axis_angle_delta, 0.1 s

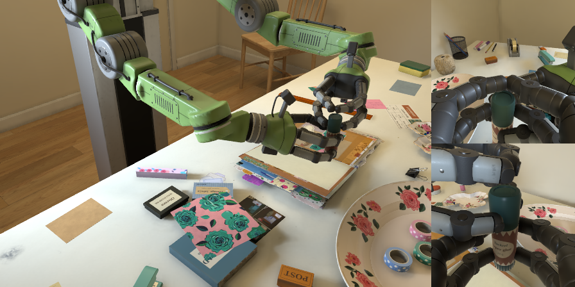R 674 -37 140, 66 72 -22, 74 -68 -2, 16, tips 18 -14 145, 18 18 145, -18 18 146, -18 -16 145. L 676 -39 197, 30 -92 -26, -95 -29 -4, 0, tips 18 9 142, 18 -4 140, -18 -18 146, -18 18 146. Camera 935 -676 541, -57 63 -53, 74 67 0

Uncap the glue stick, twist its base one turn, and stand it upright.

right position: 0.0 -0.1 0.0; rotation: 0.82 0.37 -0.45 0.2; gripper: 0.1; thumb: 0.0 2.9 -1.5; index: 0.0 -4.1 -2.6; middle: 0.0 -4.2 -2.6; ring: 0.0 4.0 -2.6
left position: 0.0 0.1 0.0; rotation: 0.78 -0.04 0.62 0.1; gripper: 1.9; thumb: 0.0 0.8 0.3; index: 0.0 -1.3 0.5; middle: 0.0 0.6 -0.2; ring: 0.0 -0.6 -0.2
